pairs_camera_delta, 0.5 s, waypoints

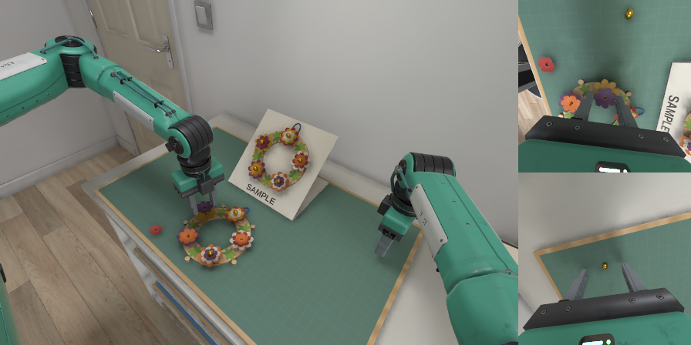R 301 160 624, -1 76 65, -69 47 -55, 64. L -142 83 687, -1 76 65, 80 -39 46, 43. Base. Camera 574, 1 -76 -65

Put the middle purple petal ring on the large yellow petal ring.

R: position x=-1 y=-1 z=+0 rotation rx=-0.3 ry=+0.0 rz=+0.0 | L: position x=-1 y=+4 z=+6 rotation rx=+0.0 ry=+0.1 rz=+0.0 grip=-1 | base forward=+0 left=+0 turn_left=+0.0
